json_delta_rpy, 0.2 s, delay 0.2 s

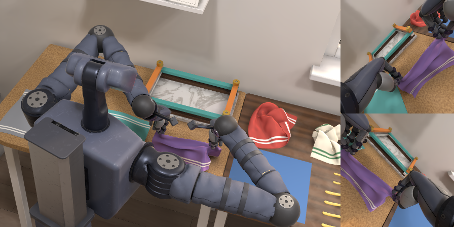R 414 -220 886, 2 1 -100, 88 47 3, 0, tips 14 33 123, 22 46 124, 3 44 124, -13 47 121, -27 49 109. L 359 -42 884, 1 0 -100, -100 -4 -1, 0, tips 12 -44 122, 22 -48 125, 5 -55 125, -12 -47 121, -28 -49 109. Base. Camera -729 -630 2144, 65 33 -69, 52 -85 8

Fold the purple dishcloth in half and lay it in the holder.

{"right": {"position": {"x": 6.4, "y": 2.8, "z": 11.4}}, "left": {"position": {"x": 6.1, "y": 2.6, "z": 11.9}}}
